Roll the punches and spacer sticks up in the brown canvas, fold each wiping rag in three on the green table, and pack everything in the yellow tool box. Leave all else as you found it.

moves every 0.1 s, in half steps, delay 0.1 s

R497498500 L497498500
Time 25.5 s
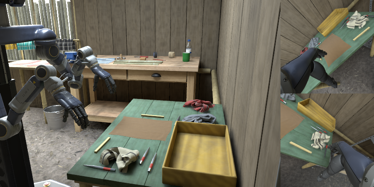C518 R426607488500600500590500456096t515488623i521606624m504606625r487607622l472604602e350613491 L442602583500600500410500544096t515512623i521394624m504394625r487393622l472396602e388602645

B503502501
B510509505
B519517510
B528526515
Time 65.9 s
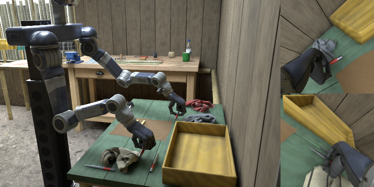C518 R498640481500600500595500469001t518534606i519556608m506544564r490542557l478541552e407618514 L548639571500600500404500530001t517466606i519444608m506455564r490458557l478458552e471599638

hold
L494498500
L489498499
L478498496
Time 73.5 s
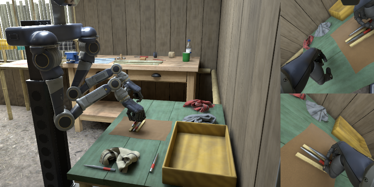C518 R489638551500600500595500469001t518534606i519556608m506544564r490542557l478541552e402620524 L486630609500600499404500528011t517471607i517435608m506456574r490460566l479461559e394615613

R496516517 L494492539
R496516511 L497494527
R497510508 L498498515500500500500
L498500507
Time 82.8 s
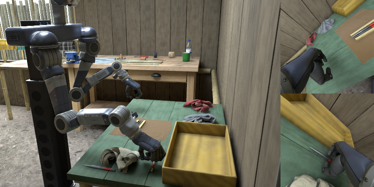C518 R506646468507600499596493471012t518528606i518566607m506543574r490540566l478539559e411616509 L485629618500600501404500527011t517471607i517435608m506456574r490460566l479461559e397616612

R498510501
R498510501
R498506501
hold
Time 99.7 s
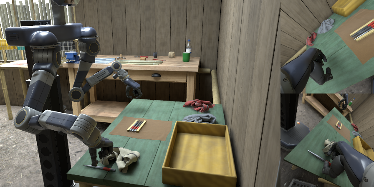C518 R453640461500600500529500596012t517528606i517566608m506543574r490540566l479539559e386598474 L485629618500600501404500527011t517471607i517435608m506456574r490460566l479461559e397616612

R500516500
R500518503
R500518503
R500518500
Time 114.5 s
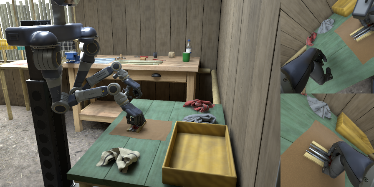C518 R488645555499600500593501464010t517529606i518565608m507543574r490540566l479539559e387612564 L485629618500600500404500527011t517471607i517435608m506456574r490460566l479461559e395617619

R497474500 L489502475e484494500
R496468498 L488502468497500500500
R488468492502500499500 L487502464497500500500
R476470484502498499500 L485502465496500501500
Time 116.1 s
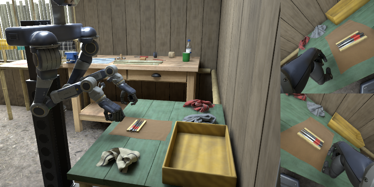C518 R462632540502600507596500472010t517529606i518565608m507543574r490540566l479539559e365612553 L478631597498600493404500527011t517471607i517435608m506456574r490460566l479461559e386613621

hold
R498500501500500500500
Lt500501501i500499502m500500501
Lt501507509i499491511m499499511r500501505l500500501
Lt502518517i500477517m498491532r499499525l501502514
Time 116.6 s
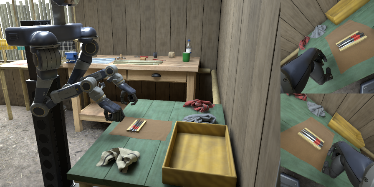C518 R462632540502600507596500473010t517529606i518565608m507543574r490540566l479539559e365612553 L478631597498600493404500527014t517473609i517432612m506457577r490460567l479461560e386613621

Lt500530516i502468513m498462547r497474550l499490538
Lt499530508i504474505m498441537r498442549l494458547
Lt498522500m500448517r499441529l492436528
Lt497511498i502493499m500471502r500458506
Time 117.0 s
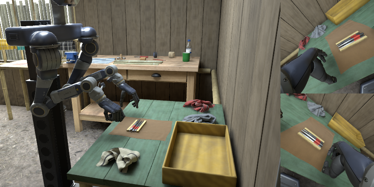C518 R462632540502600507596500473010t517529606i518565608m507543574r490540566l479539559e365612553 L478631597498600493404500527091t517507624i520398625m504404626r488412624l473424610e386613621

Lt498506499i501496499m500490500r500482498l499476494
Lm500497500r500492498l500490495
hold
Rt501496505i499505507m499500506r500500502 Ll500497498
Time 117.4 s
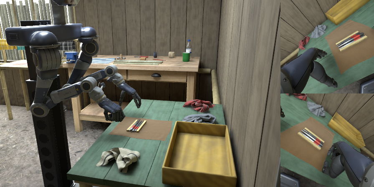C518 R462632540502600507596500473010t517529606i518565608m507543574r490540566l479539559e365612553 L478631597498600493404500527096t515512623i521394624m504394625r488394621l472396603e386613621

Rt500485514i499518516m499505523r500497513l501497506 Ll500499500
Rt500471517i501532516m498528544r498514542l500502528
Rt498467512i503531509m498551544r496548553l496527547 Ll500500501
Rt498474503i504518501m497557526r497563539l492556539 Ll500499500
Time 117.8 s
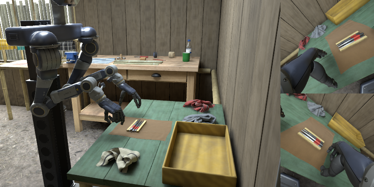C518 R462632540502600507596500473051t518508623i517591625m504557610r489542596l480537578e365612553 L478631597498600493404500527096t515512623i521394624m504394625r488393621l472396602e386613621

Ri503507499m501532508r499551514l493558516
Rt499495498i502504499m501517499r501525500l496540495
Rt499498499r501511499l500514495
Rr500505499l500507496
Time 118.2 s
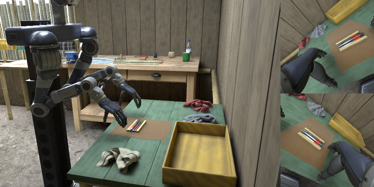C518 R462632540502600507596500473096t516489623i521605624m504603626r488603622l472599605e365612553 L478631597498600493404500527096t515512623i521394624m504394625r488393621l472395602e386613621

Rm500502500
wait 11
Rt500512502i500489501m500493500r500493500l500494503 Lt500488501i500506501m500507500r500507500l501505503
Rt500518502i500484501m500488500r500488500l500489505 Lt500483501i500512501m500512500r500513500l501509505
Rt500516501i500486501m500488500r500488500l500489505 Lt500484501i500513501m500512500r500512500
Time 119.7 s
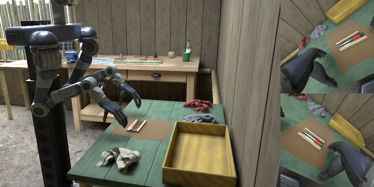C518 R462632540502600507596500473096t515490623i521603625m504605625r487605622l472601604e365612553 L478631597498600493404500527096t515510623i521396625m504395625r488395621l472396602e386613621

Rt500511500i500488500m500488500r500488500l500488502 Lt500487500i500512500m500512500r500512500l500509504
Rt500511500i500488500m500488500r500488500l500488501 Lt499486500i500512500m500512500r500513500l500510503
Rt500514500i500489500m500488500r500488500l500489500 Lt500487500i500511500m500512500r500512500l500510502
Rt500512500i500488500m500488500r500488500l500490500 Lt500488500i500512500m500512500r500512500l500512501
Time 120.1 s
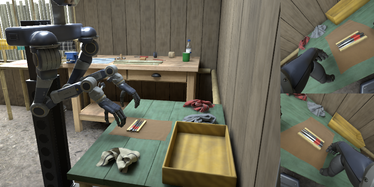C518 R462632540502600507596500473058t515511625i521582625m504587625r487587622l473581610e365612553 L478631597498600493404500527058t515487624i521415625m504414625r488415621l473411609e386613621

Rt500509500i500489500m500488500r500488500l500497500 Lt500491500i500512500m500512500r500512500l500513500
Rt500502500i500494500m500488500r500489500l500496500 Lt500497500i500511500m500511500r500511500l500512500
Rt500503500i500496500m500495500r500495500l500497500 Lt500499500i500502500m500501500r500505500l500506500
Rt500500499i500499500m499500500r500496500 Lt500502500i500502500m500501500
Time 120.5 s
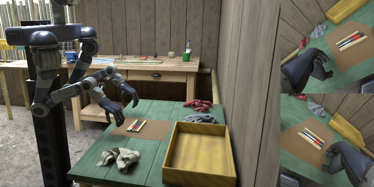C518 R462632540502600507596500473036t515521625i521570626m504573625r487574622l472575610e365612553 L478631597498600493404500527035t515478624i521428626m504427625r488427621l472425609e386613621

Rt500505499i500496499m500500499 Lt500501500i500502500m500501500r500501500l500502500
Rt500501500i500499500m500499500 Lt500496499i500505499m500504499
Rt500504500i500498500m500498500 Lt500499500i500501500m500501500
Rt500505499i500498500m500498500 Lt500495500i500502500m500501500
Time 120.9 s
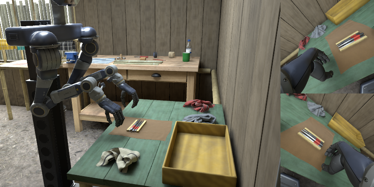C518 R462632540502600507596500473031t515524624i521568625m504572625r488570622l472572610e365612553 L478631597498600493404500527034t515478624i521431625m504429625r488430621l472428609e386613621

Rt500501500i500501500m500498500 Lt500500501i500499500
Rt500498500 Lt500498500i500501500
Rt500497501 Lt500501500i500499500m500501500
L499500498
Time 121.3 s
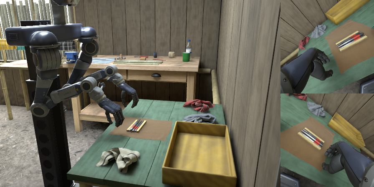C518 R462632540502600507596500473028t515526624i521568625m504569625r488570622l472572610e365612553 L478631597498600493404500527030t515476625i521431625m504430625r488430621l472428609e386613621

R500502500 L497502497
R497504500 L496506495
R497506500 L496508493499500498500
R497506500 L496508493t500499500
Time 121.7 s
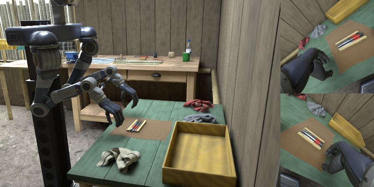C518 R461633540502600507596500473030t515524625i521569625m504569625r488570622l472572610e364612553 L478632596498600493404500527031t515476624i521431625m504430625r488430621l472428609e384612621

R498506501499500498500 L496506493
R498506501 L496506493
R497508500e490496498 L495508491500500497500
R497506500500500497500e491498492 L495508491e488494508
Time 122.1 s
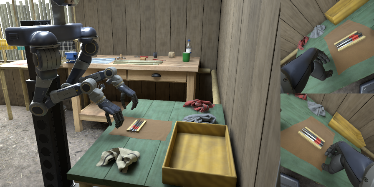C518 R461634540502600506596499473030t515524625i521569625m504569625r488570622l472572610e363611554 L477633595499600493404501527030t515475624i521431625m504430625r488430621l472428609e383611621

R497506500 L496508493e496500514
R498506501 L498508494e498500513
R498506501 L496508493e492496507
R497508500 L496508493499500498500e491496502
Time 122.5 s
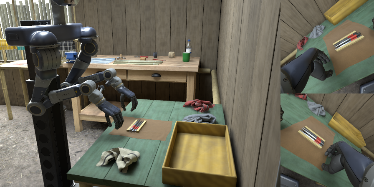C518 R461636540504600507596498473030t515524625i521569625m504569625r488570622l472572610e361610553 L477635593500600493404502527030t515475624i521431625m504430625r488430621l472428609e382611623

R497508500 L496506493
R498506501499500498500 L496508493
R498506501 L496508493
R497506500 L496508493
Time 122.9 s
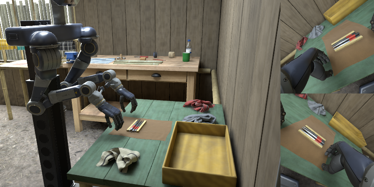C518 R461638540504600506596498473030t515524625i521569625m504569625r488570622l472572610e360609554 L476637591500600492404502527030t515475624i521431625m504430625r488430621l472428609e380610623

R499506498500500497500 L496506493500500497500
R498506501 L496508493
R498506501 L495508494
R498508501 L498508494
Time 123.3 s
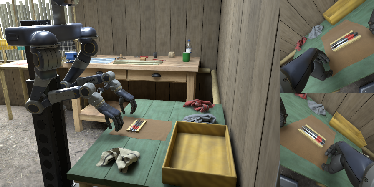C518 R461639540505600506596497473030t515524625i521569625m504569625r488570622l472572610e358608555 L475639589502600493404504527030t515475624i521431625m504430625r488430621l472428609e378609624

R498510501 L497510497
R500510500 L499512498
R499510498 L499510498
R499510498 L498510501
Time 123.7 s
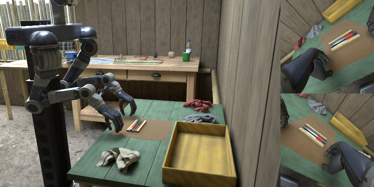C518 R461641540505600506596497473030t515524625i521569625m504569625r488570622l472572610e358608555 L475642589502600493404504527030t515475624i521431625m504430625r488430621l472428609e377608624

R498510501 L498510501
R498506501 L500506500
R500504500 L500502500
hold
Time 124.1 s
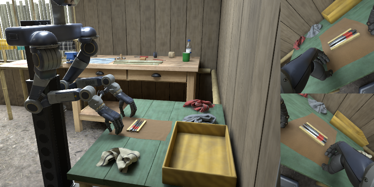C518 R461643540505600506596497473030t515524625i521569625m504569625r488570622l472572610e357607555 L475643589502600493404503527030t515475624i521431625m504430625r488430621l472428609e377608624

hold
hold
L499500498
R498502501 L499502498
R498504501 L500504500
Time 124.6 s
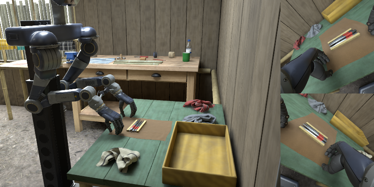C518 R461643540505600506596497473030t515524625i521569625m504569625r488570622l472572610e357608555 L475643589502600493404504527030t515475624i521431625m504430625r488430621l472428609e377608624

R500506500 L498504501
R500506500 L498504501
R500506500 L499504498
L500506500
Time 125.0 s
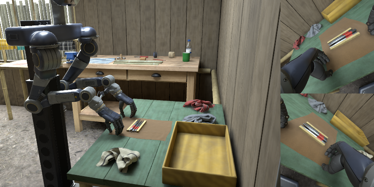C518 R461644540505600506596496473030t515524625i521569625m504569625r488570622l472572610e357607555 L475644589502600493404504527029t515475624i521431625m504430625r488430621l472428609e377608624

Lt500501500
L500504500
R500506500t500501500
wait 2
Rt500505500i500495500m500495500r500495500l500495500 Lt500497500i500505500m500505500r500504500l500505500
hold
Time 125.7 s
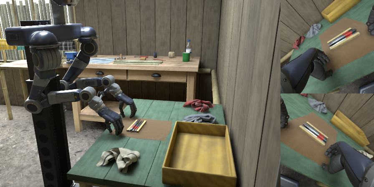C518 R461644540505600506596497473029t515524624i521568625m504568625r487569622l472571610e357608555 L475644589502600493404504527028t515475624i521432625m504431625r488431621l472429609e377608624

Ri500495500m500495500r500495500l500495500 Lt500496500i500505500m500505500r500505500l500505500
Rt500506500i500495500m500495500r500495500l500494500 Li500505500m500505500r500505500l500505500
Rt500506500i500495500m500495500r500495500l500494500 L502504499t500497500i500505500m500505500l500505500
Rt500506500i500495500m500495500r500495500l500494500 Lt500497500i500505500m500505500r500505500l500505500
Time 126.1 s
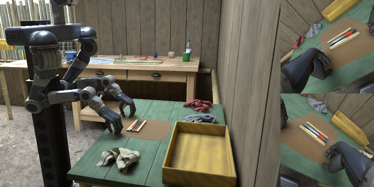C518 R461644540505600506596497473018t515528625i521561626m504562625r487562622l472563610e357608555 L475644589502600493404504527018t515472624i521439625m504438625r488437621l472436609e377608624

R500504500t500507500i500494500m500495500r500495500l500494500 Lt500496500i500505500m500505500r500505500l500505500
Rt500507500i500494500m500495500r500495500l500494500 Lt500496500i500505500m500505500l500505500
R500506500t500507500i500494500m500494500r500495500l500494499 L500506500t500496500i500505500m500505500r500505500l501505500
Rt500508499i500493499m500494499r500495500l501493499 Lt500496500i500506500m500505500r500505500l501505500
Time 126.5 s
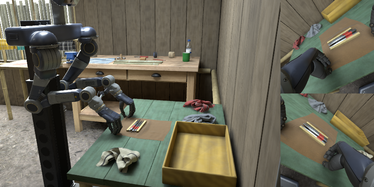C518 R461644540505600506596497473008t515534625i521556626m504557626r487556622l472557610e357608555 L475644589502600492404504527010t515468624i521444626m504443625r488442621l472442609e377608624

R499506498t500508499i500494499m500494500r500495500l501494500 L500504500t500496500i500506500m500505500l500505500
Rt499507500i500494499m500495500r500495500l501495500 Lt500496500i500506499m500505500r500505500l500505500
Rt499507500m500495500r500494500l500497500 L500506500t500496500i500506498m500505500r500505500l500505500
R497508500t500508499m500500499 Lt500496500m500505500r500505500
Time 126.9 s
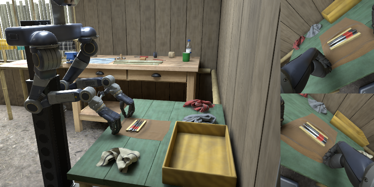C518 R461644540506600506596496473000t515540626i522550626m504552626r487550622l473550609e357608555 L475644589502600492404504527000t515464624i521450625m504449625r488448622l472448609e377608624

Rt500508497i499497499m500497499 Lt500495500r500504500
R497508500t501516494i499492497m500494498 Lt500494500
R499506498t501522492i498489495m500491497 Lt500496499i500501500m500501500
Rt502522492i498488495 Lt501489497i499504499m500504499
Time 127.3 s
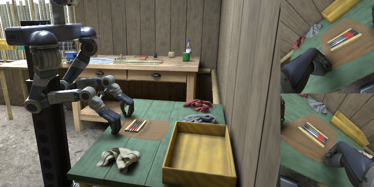C518 R461644540506600506596496473000t515542625i522549625m504552626r487547622l472549609e357607555 L475644588502600492404504527000t515463625i521451625m504452626r488452622l472451609e377608624

Lt501483494i499508497m500506498
L498506501t502480492i499510496m501506497
hold
R497506497 L501506502
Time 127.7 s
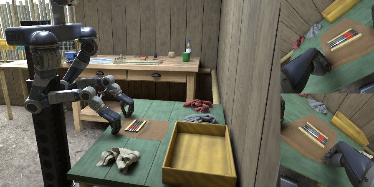C518 R461644540506600506596496473000t514543625i521549625m503551626r487547622l472549609e357608555 L475644589502600492404504527000t515457623i521452625m504454625r488453622l472451609e377608624

R500506497
R503506497 L504506499
R505506496 L504506499
R505506496 L504506499
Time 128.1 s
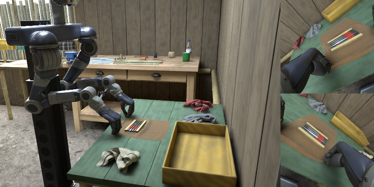C518 R462644540506600506596496473000t514543625i521549625m503551626r487547622l472549609e358608555 L476644588502600492404504527000t515457623i522451625m505455624r488453622l472451609e378608624

R505506496 L506506498
R506506498 L507506499
R506506498 L507506499
R505506496
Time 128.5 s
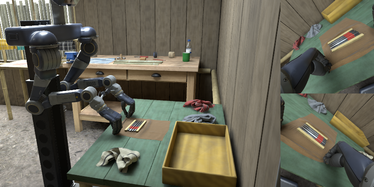C518 R463644540506600506596496473000t514543625i521549625m503551626r487547622l472549609e359609554 L477644588502600492404504527000t515457623i522451625m505455624r488453622l472451609e379610624

R503506497 L504506499
R502508499
hold
R502506499
hold
